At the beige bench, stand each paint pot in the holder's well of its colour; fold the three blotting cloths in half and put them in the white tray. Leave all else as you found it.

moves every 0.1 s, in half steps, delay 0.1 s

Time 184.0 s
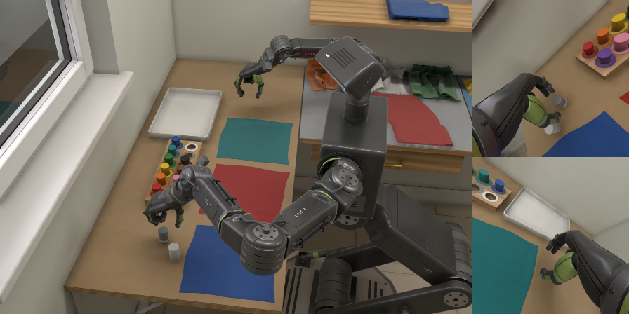C538 R511754670500600500405500531044t515518624i524576625m507576625r490540566l478539559e604724690 L450763517500600500596500472046t515484624i524423625m506423625r490460566l479461560e514711445

hold
hold
L500500502
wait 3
L496502499
L490508500
L484516501
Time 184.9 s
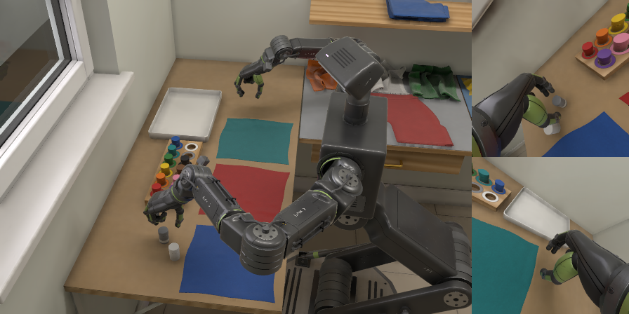C538 R511754670500600500405500531044t515518624i524576625m507576625r490540566l478539559e604724690 L450764518500600500596500472046t515484624i524423625m506423625r490460566l479461560e513711446

L482520502e488500511
L484524499e491498508
L490526500
L496528499
L500524500
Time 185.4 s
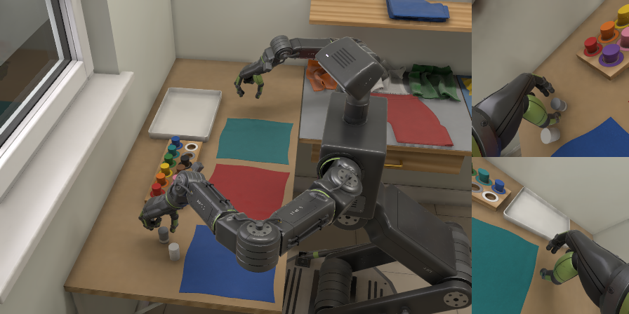C538 R511754670500600500405500531044t515518624i524576625m507576625r490540566l478539559e604724690 L446770518500600500596500472046t515484624i524423625m506423625r490460566l479461560e511712448

L500518500
L500510500
hold
hold
hold
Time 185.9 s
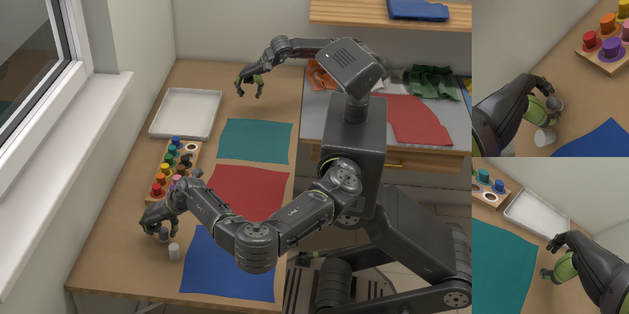C538 R511754670500600500405500531044t515518624i524576625m507576625r490540566l478539559e604724690 L446774518500600500596500472046t515484624i524423625m506423625r490460566l479461560e511713448

Lt500495500i500504500m500504500
hold
Lt500495500i500504500m500504500
Lt500496500i500504500m500504500
Lt500496500i500504500m500504500
L500500500i500504500m500504500
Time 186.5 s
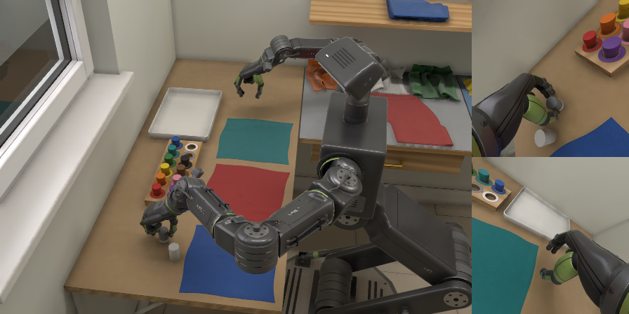C538 R511754670500600500405500531044t515518624i524576625m507576625r490540566l478539559e604724690 L446774518500600500596500472032t515477624i524430625m506429625r490460566l479461560e511713448

Lt500496500i500504500m501504500
Lt500496500i500504500m501504500
Lt500496500i500504500m500504500
Lt500501500i500504500m500504500
Lt500497499i499500500m500501500
Lt501491498i499502499m500502499r500500498l500500498
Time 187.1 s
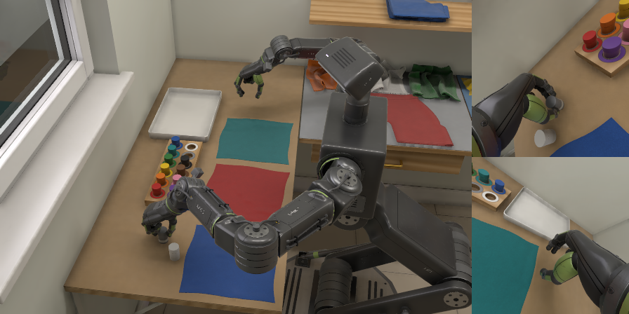C538 R511754670500600500405500531044t515518624i524576625m507576625r490540566l478539559e604724690 L446774518500600500596500472024t515474625i524435625m506435625r490460566l479461560e511713448

Lt501485496i499504499m500504498r500500497l501500497
Lt501486496i499506498m499506497r500500497
Li499507498r500500497l501499497
Lm500507498r500500497
Lm500506498r500500497l500500498
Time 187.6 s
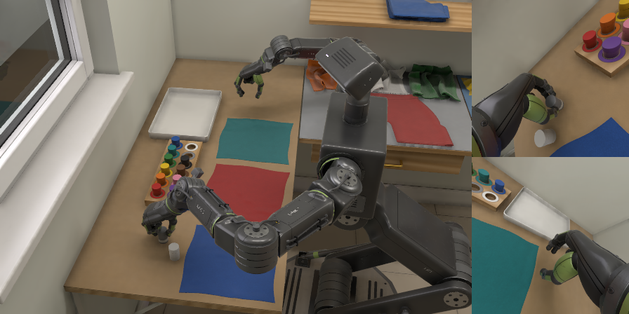C538 R511754670500600500405500531044t515518624i524576625m507576625r490540566l478539559e604724690 L446774518500600500596500472022t515471624i524434625m506435625r490460562l479460556e511713448

Lr500500497l500500498
hold
L502494500r500499498l500499498
L502488500
L500474498
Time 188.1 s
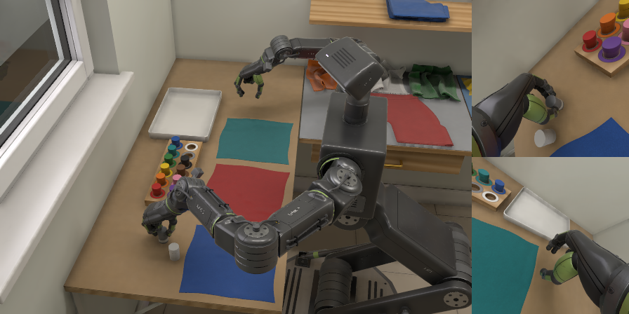C538 R511754670500600500405500531044t515518624i524576625m507576625r490540566l478539559e604724690 L446774518500600500596500472022t515471624i524434625m506435625r490460558l479460553e511713448

L500460498t500488497r500499498l500499499
L500446500
L501438504
L501440514500502498500r499498499l500499499
L502450530500506498500e488472519
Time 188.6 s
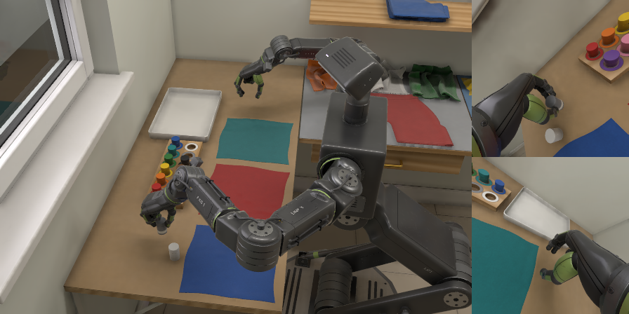C538 R511754670500600500405500531044t515518624i524576625m507576625r490540566l478539559e604724690 L446763518500600500596501472022t515472624i524434625m506435625r490458556l478459551e512710448

L505466552500510500500e479468529
L507480574500512500500
L510492590500514500500
L512498596502516500500
L510498598502516500500
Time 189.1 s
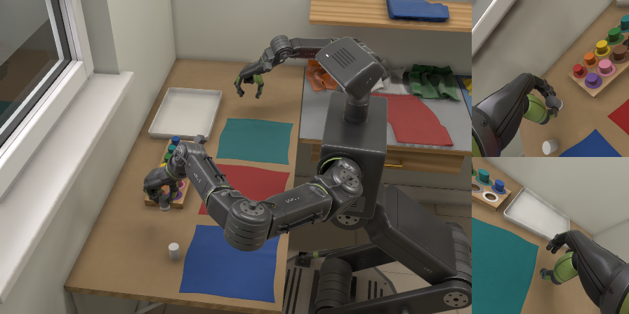C538 R511754670500600500405500531044t515518624i524576625m507576625r490540566l478539559e604724690 L448755537500600500593500462022t515472624i524434625m506435625r490457556l478458551e503703460

L510498600500516500500e459482570
L512498600500516500500e464482573
L512498600502516500500e466488574
L512498600502518500500e469494576
L512498600502518502500e473496577
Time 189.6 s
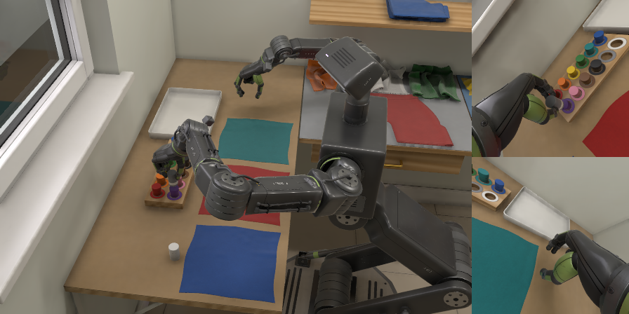C538 R511754670500600500405500531044t515518624i524576625m507576625r490540566l478539559e604723690 L451755564501600500586499449022t515472624i524434625m506435625r490457556l478458551e493699480

L512498596500516502500e478498580
L512498598500516500500e481502584
L510496598502516500500e485504585
L510498598502516502500e489506584
L511500592502516502500e492510581
